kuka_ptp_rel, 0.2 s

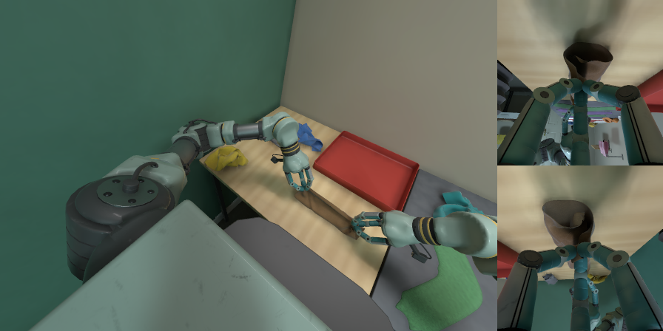R joints 53 44 -61 112 -122 83 72, 450 -94 65, 3 56 -83, -80 51 31, 4, tips 0 -14 145, 10 -2 146, -4 3 147. L joints 56 42 -61 106 -118 88 58, 464 103 74, -3 -55 -83, 86 41 -31, 2, tips 0 12 145, 8 -1 147, -6 -2 148. Torso joints 361. Base. Camera 85 49 591, 49 41 -77, 64 -77 0

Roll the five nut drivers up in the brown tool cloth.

R: PTP_REL {A1 -0.57, A2 -0.65, A3 1.01, A4 -1.51, A5 -0.38, A6 0.97, A7 5.94}
R: GRIP(0.8)
L: PTP_REL {A1 -0.25, A2 -0.98, A3 0.62, A4 -2.27, A5 -0.19, A6 0.96, A7 5.70}
L: GRIP(1.1)
